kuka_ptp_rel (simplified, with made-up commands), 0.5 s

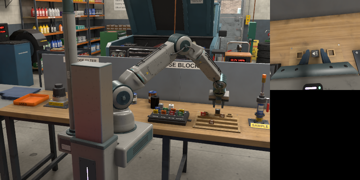R joints 40 50 3 83 50 30 92, 656 -350 63, 57 9 -81, 16 -99 1, 38. Torso joints 544. Base. Camera -1037 -627 615, 86 43 -27, 44 -90 0

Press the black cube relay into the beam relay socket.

PTP_REL {A1 0.98, A2 2.87, A3 1.69, A4 -0.17, A5 1.45, A6 -2.42, A7 -2.91}
